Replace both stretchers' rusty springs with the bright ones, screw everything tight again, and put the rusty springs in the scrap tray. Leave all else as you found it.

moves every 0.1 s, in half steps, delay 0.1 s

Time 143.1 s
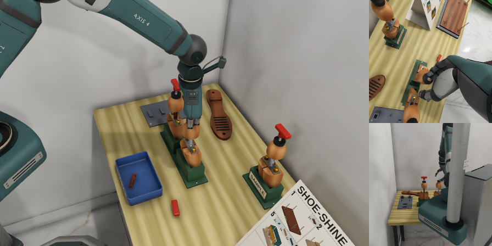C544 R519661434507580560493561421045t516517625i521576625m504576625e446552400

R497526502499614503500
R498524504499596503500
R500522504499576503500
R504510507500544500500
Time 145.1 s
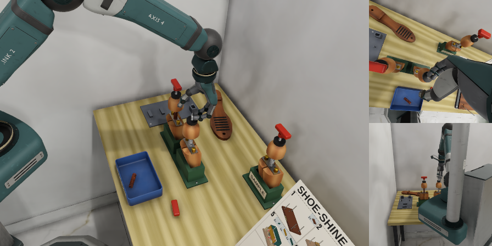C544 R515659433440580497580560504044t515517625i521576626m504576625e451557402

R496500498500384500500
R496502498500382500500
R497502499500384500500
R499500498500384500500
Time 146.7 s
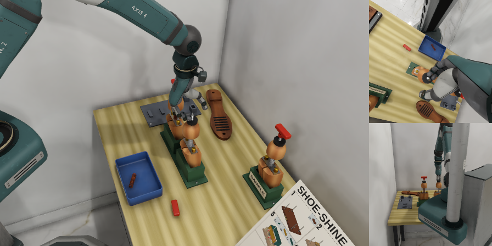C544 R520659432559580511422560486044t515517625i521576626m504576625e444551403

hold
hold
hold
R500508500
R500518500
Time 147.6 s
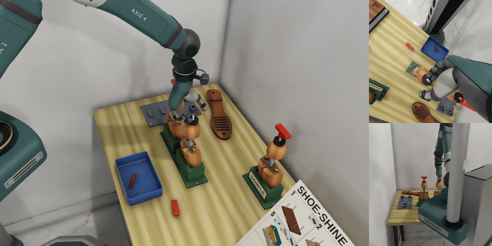C544 R519662432559580514422561482039t515517625i521570625m504571623e445552404

R504514502500580500500i500510501m500509503
R501514502500600500500i500512502m500510504
R501514502500612500500i500513501m500511504
R503516501500616500500i500514501m500512504
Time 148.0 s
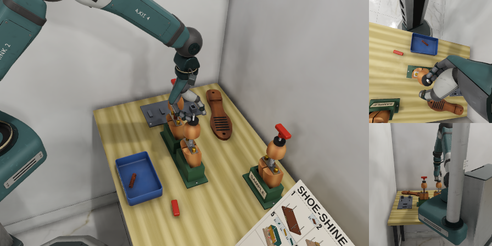C544 R519662431557580481424560525038t515517625i521570624m504571623e446554405

R503516501500618500500i500514501m500513504
R502516499500618500500i500515502m500514505
R501518497500618500500i500515501m500514504
R501518497500616500500i500515501m500514504
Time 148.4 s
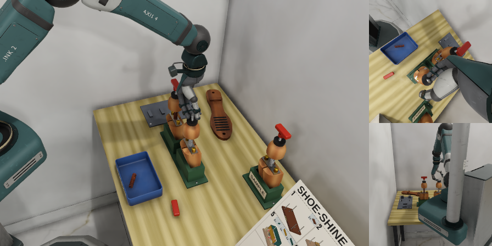C544 R518662430524580445469560574041t515517625i521572625m504573624e449557407

R501520497499616503500i500515501m500514504
R501520497499616503500i501515501
R500522496499618503500i501516501m500515504
R498522497499618503500m500514503
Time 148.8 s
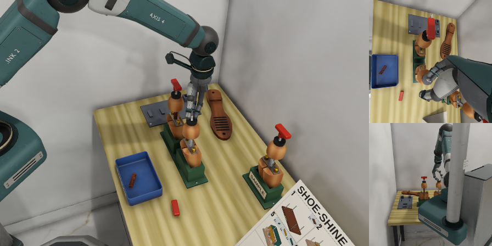C544 R516661431475580446535559572042t515517625i521574625m504575625e452559406

R498522497499616506500m500514503
R496524498499618506500i500516500m500514502
R496524498499618506500
R495524496499616506500m499514502
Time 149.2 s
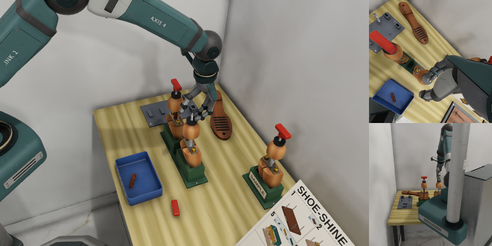C544 R516661432444581485578558521043t515517625i521575625m504575626e452559403

R494524499499616506500
R493524500500618507500
R494524501500618507500
R496524500500618507500m500514503
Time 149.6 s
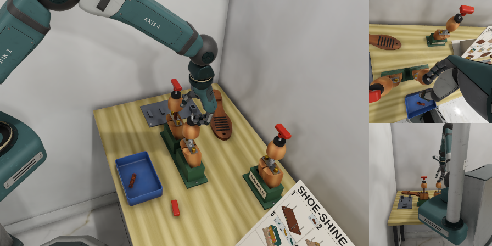C544 R517661434452581534568559456044t515517625i521576625m504576625e450555400

R496524500499616506500i501515500
R495524503499616506500
R495524503500618504500
R496524505499618503500
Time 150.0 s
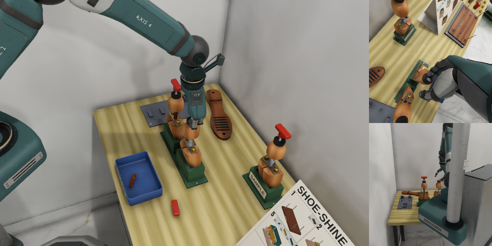C544 R518661434494580560510560421045t515517625i521576625m504577625e447552400

R498524504499614503500m499513503
R498524504499606503500
R500522504498584501500
R503516505500560500500
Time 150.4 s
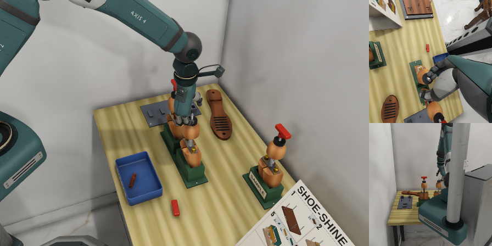C544 R519661433539580546448560439045t515517625i521576625m504577625e445551401

R506504506500530500500
R509492506502502499500m499511502
R505490504501470497500i500509501
R497492499502442499500i500504501m499503500
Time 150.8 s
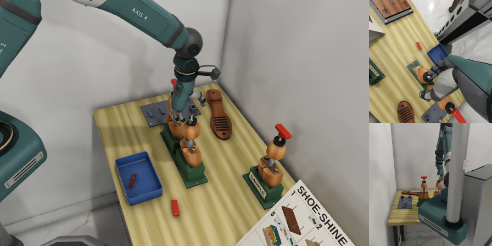C544 R520660433548580535434559454053t515517625i521585626m504584628e444551402

R496494498502414499500i500499500m500499499
R500498500502396499500i500492500m501491498
R501500502500386500500i500489499m501490498
R499502503500384500500i500490500
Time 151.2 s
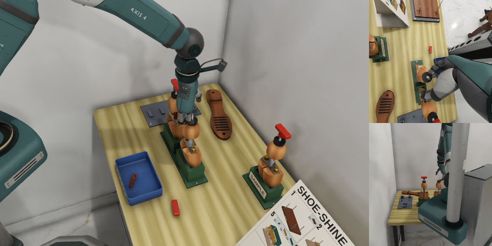C544 R519658434522580556471560426054t515517625i521586626m504584627e444550400

R499502503500384500500i500494499m500496499
R499500503500386500500
R499500503500386500500
R497502502500384500500
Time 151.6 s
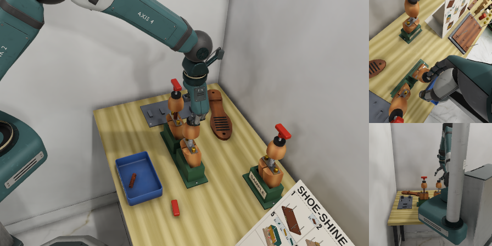C544 R517658434472580553537560429045t515517625i521576625m504577625e447553400

R497502502502384499500
R496502500502384499500
R497500499500384500500
R497502499500386500500
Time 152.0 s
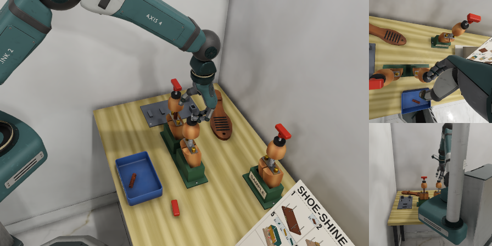C544 R515659433441580513578560482044t515517625i521576625m504576625e450556401

R498502501500384500500
R497500499500384500500
R496500498500386500500
R498502497500386500500
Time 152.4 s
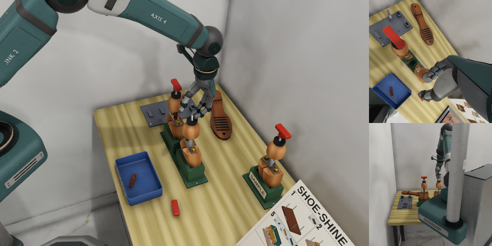C544 R515659431451580464564560547044t515517625i521576625m504576625e452558404

R499502498500384500500
R499502498500384500500
R499500498500384500500
R500500496500384500500
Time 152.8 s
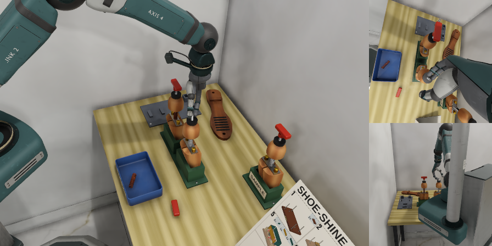C544 R517659430495580440507560580044t515517625i521576625m504576625e450558406

R502500496500384500500
R501502497498386501500
R502502499500386500500
R502500499500386500500
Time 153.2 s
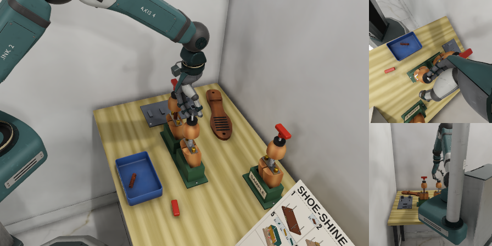C544 R519659430542580457444560557044t515517625i521576625m504576625e447555406

R502500499500392500500
R504500500500400500500
R503502501500422500500
R501500502500448500500
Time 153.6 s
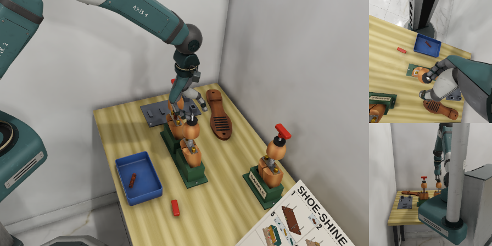C544 R520660431560580500420560500044t515517625i521576625m504576625e444552404

R500500500500474500500
R500500500500492500500
hold
hold
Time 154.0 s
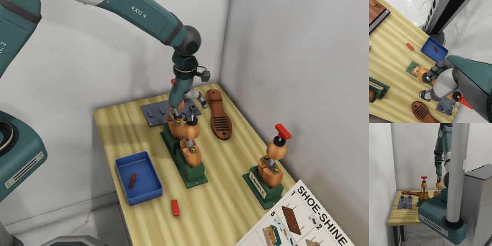C544 R520660432559580515423560480044t515517625i521576625m504576625e444551403

R502508499
R502518499
R500522500
R500520500500506500500
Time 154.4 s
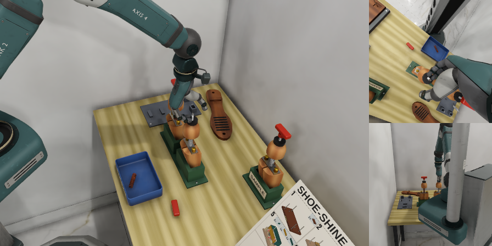C544 R520662432559580515423561481042t515517625i521574625m504574624e444552403

R500518500498528501500m500504501
R501516502498552501500i500506502
R501514502500580500500i500508502m500508503
R501514502500602500500i500510502m500510504
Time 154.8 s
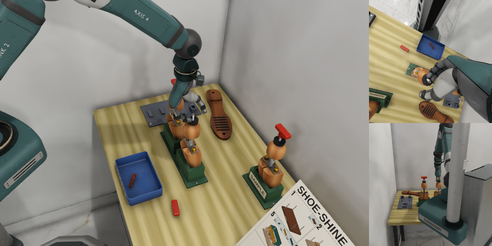C544 R520663431560580498420560502038t515517625i521569624m504570623e446553404

R501514502500612500500i500512502m500511504
R501514502500616500500i500513502m500512504
R502516499500618500500i500514502m500513504
R502516499500616500500i500514501m500513504
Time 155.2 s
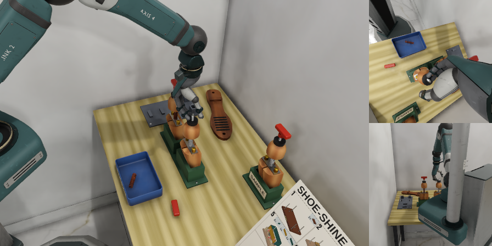C544 R518662430540580455447560560039t515517625i521571625m504572624e448556406

R502518499500616500500i500515501m500514504
R502518499500618500500i500516500
R501520497499618503500i500516500m499514503
R501520497499618503500i500516500m499515503
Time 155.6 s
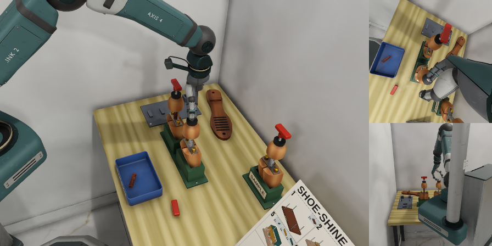C544 R517662431493580441511560579041t515517625i521573625m504574625e451559407

R499520498499616503500i500516501
R498520497499616503500m500515503
R498522497499618503500i501516501
R498522497499618506500i501516500
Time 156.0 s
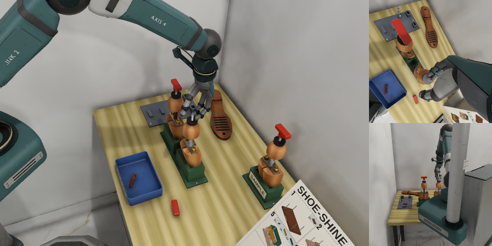C544 R516662432452581467568559545043t515517625i521575625m504576625e453559404

R496522498499618506500
R496522498499616506500m499514502
R496522498499616506500
R496522500499618506500
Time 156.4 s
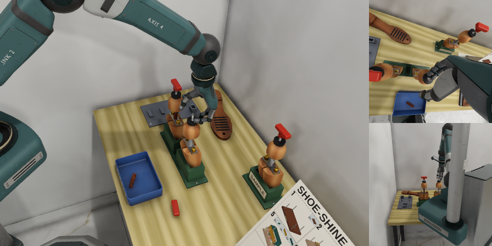C544 R516662433444581517578559479044t515517625i521576625m504576625e451557401

R496524500499618506500
R496524500499616506500
R496524500499616506500
R497524502499618506500
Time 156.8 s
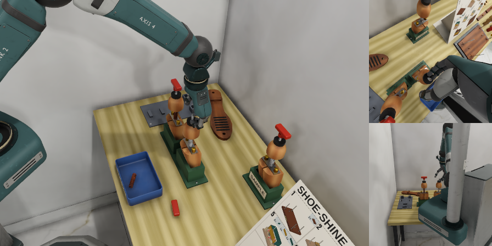C544 R518661434476580555535560428044t515517625i521576625m504577625e448554400

R495524503499616503500
R495524503499616503500
R497524502499614503500m499513503
R498522504499606503500
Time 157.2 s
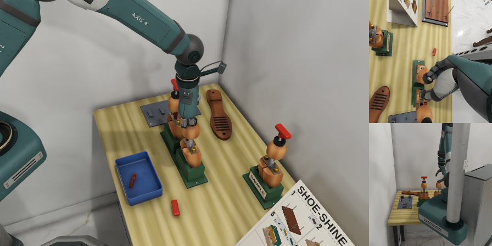C544 R519662433525579555469561427044t515517625i521576625m504576625e445552400

R499520506499584503500
R500516504500560500500
R505504504500530500500
R508492505500504500500
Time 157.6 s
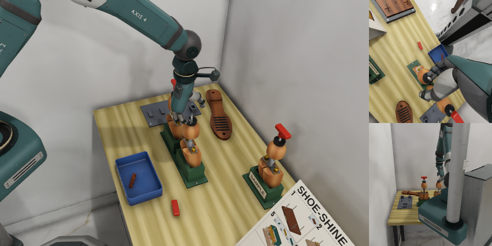C544 R520661433549580535435560454047t515517625i521578625m504578626e445552402

R505490504500472500500i501510501m499508502
R497490499502442499500i501505501m500503501
R494494499502414499500i500499501m500499500
R497498499502394499500i500492500m501492498
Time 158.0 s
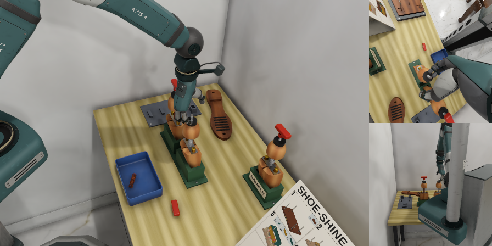C544 R520659434537580547450560437057t515517625i522590626m503587628e444551402

R501500502500386500500i499489499m501490497
R501500502500386500500i499490499
R499502503500384500500m500496499
R498502504502384499500
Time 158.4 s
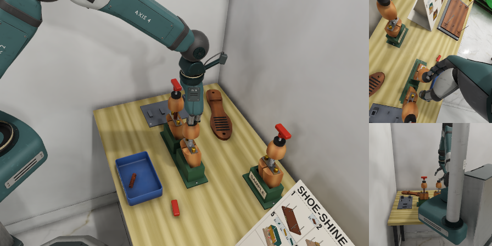C544 R518659434490580559512560421046t515517625i521578626m504577625e445551400

R498502504502384499500
R498502501500386500500
R497500499500384500500
R497500502500384500500
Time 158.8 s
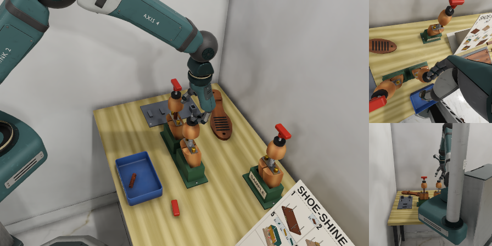C544 R516659434448580531568560458045t515517625i521577626m504577625e449554400

R497500502500384500500
R497502499500386500500
R499502498500386500500
R496502498500384500500
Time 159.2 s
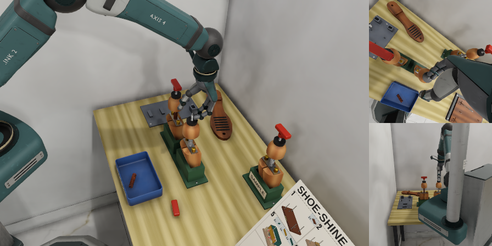C544 R515659432442580482576560524045t515517625i521577626m504577625e451558402

R496502498500384500500
R499500498500384500500
R499500498500384500500
R498500497500386500500
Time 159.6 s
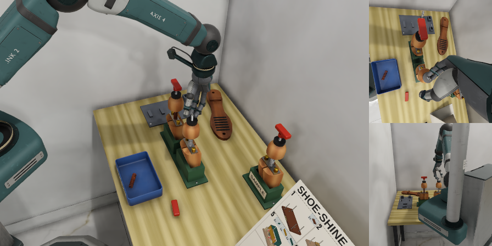C544 R516659430476580445531560573045t515517625i521577626m504577625e451558405

R500502496500384500500
R501502497500384500500
R502500499500384500500
R502500499500386500500
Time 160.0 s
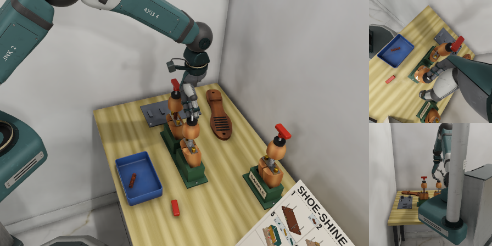C544 R518659430527580446465560572045t515517625i521577626m504577625e449556406

R502502499500384500500
R503500498500386500500
R503500498498392501500
R502500499500400500500
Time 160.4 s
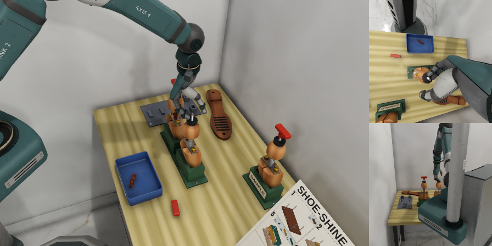C544 R520660431558580484423560521045t515517625i521577626m504577625e445553405

R500502500500422500500
R501500502500448500500
R503500501500474500500
R502500499500492500500
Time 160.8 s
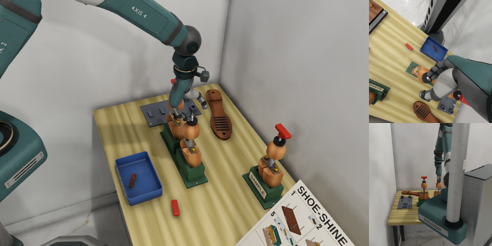C544 R520660432559580514422560481045t515517625i521577626m504577625e444551403

hold
hold
R500510500
R500518500
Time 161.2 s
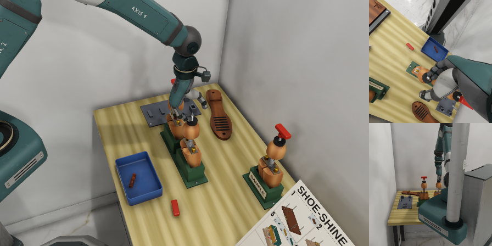C544 R520660432558580515423560480045t515517625i521577626m504577625e444551403

R500522500
R498522501500506500500
R500520500500528500500
R501516502498552501500i501506501m500506502
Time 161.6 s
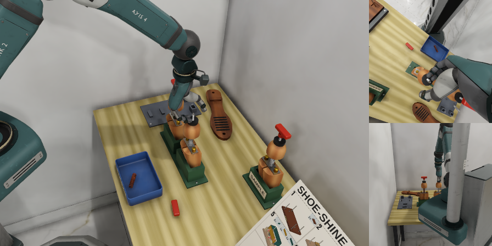C544 R519663432559580513422560484038t515517625i521570624m504571624e445552404

R502514503500580500500i501509501m500508503
R501514502500600500500i501511501m500510503
R503514501500610500500i501512501m499511503
R503514501500616500500i501513501m499512503
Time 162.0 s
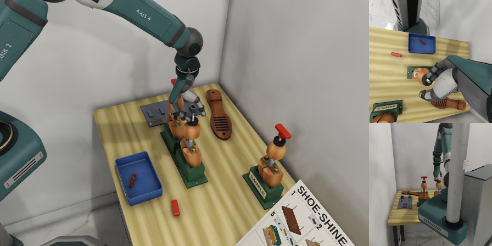C544 R519663431555580476427560531039t515517625i521570624m505571623e446554405

R503516501500618500500i500513502m499513504
R500516500500618500500i500513502m499513504
R500516500500616500500i501514502m499513504
R502518499500618500500i501514501m499513504
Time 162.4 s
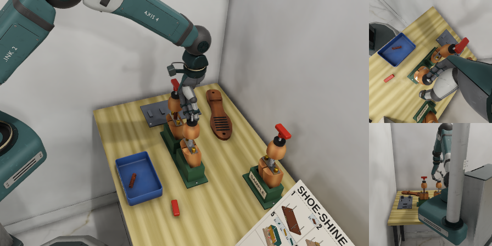C544 R517662430519580443476560576041t515517625i521573625m504573624e450558407

R501520497499618503500i501515501m499513503
R501520497499618503500m499514503
R501520497499618503500i501516500
R500520496499618503500m499514503
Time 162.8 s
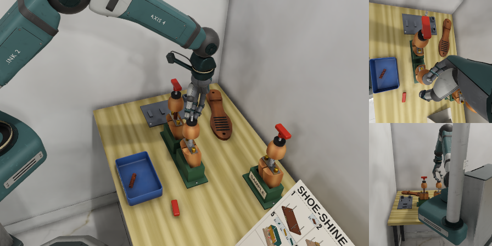C544 R516662431469580449542559568042t515517625i521573625m504574625e452560406

R498520497499618503500i501516500m499514503
R496522498500618504500m499514503
R496522498499616506500
R496522498499616506500i501515501m499514503
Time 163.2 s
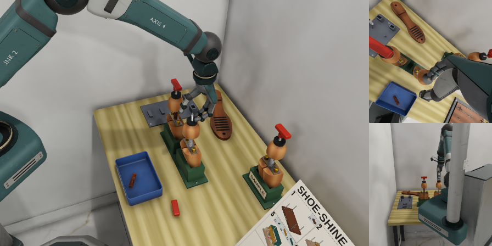C544 R516662433442581491580558513043t515517625i521575625m504575625e452559403

R496522498499618506500
R494522499499618506500
R496522500499616506500
R496524500499616506500
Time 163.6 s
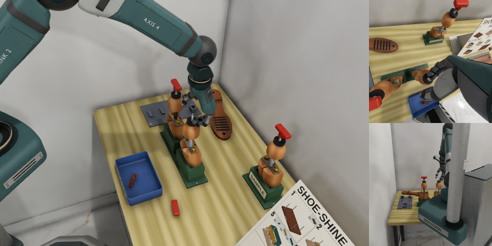C544 R517662434456581539562559449044t515517625i521576625m504576625e450556400

R497524502499618506500i502515500
R495524503499618506500
R495524503500616504500
R497524502499616503500
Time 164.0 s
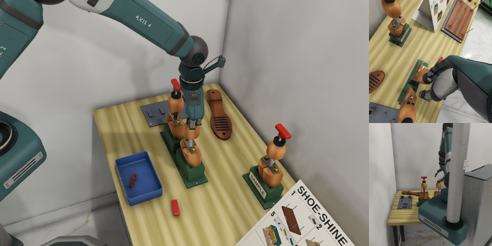C544 R519662434500580561502561420044t515517625i521576625m504576626e447553400

R497524502499614503500
R498522504499606503500m498513502
R500520504499586503500
R502516503500560500500
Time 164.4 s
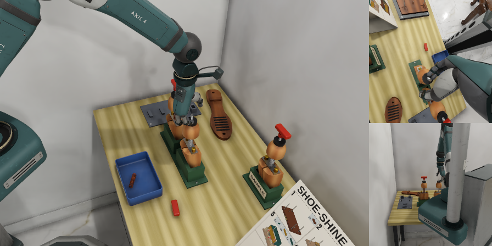C544 R519662433542580543444560443045t515517625i521576625m504577626e445551402

R505504504500532500500
R507492507500504500500
R503490505502470499500i501510500m499507501
R497490499502442499500i500505500m499502500
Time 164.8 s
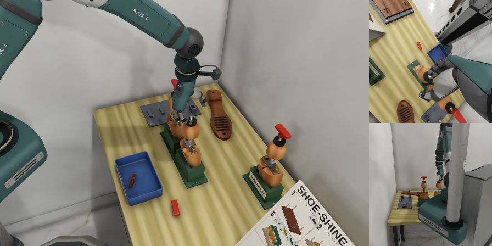C544 R521660434547581536435559452054t515517625i522586626m503586627e445552402

R495494496502414499500i499500500m500498500
R499498498502396499500i499491500m501491499
R501500502500388500500i499488500m501490498
R500500504500384500500i499490500
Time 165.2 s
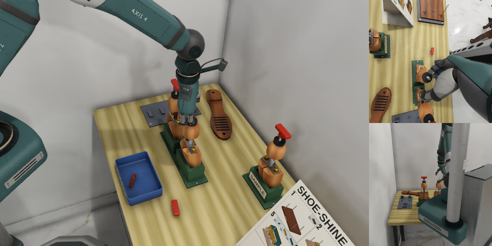C544 R519659434516580558479560423051t515517625i522584626m503582627e444551400

R499502503500384500500
R498502501502386499500
R498502504502384499500
R498500504500384500500
